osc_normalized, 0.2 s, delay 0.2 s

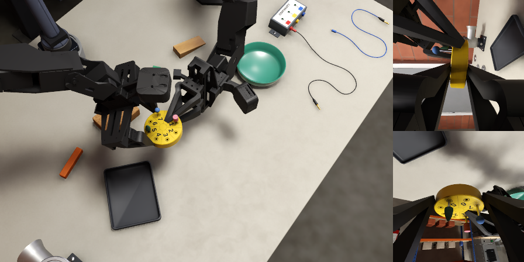R 336 -8 148, 39 36 -85, -66 75 2, 65. L 349 28 141, 18 -98 -3, 3 4 -100, 17. Camera 600 -196 807, -28 33 -90, 70 71 4

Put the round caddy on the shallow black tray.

[0.000, 0.000, 0.000, 0.000, 0.000, 0.000, -0.89, 0.000, 0.000, 0.000, 0.000, 0.000, 0.000, -0.02]
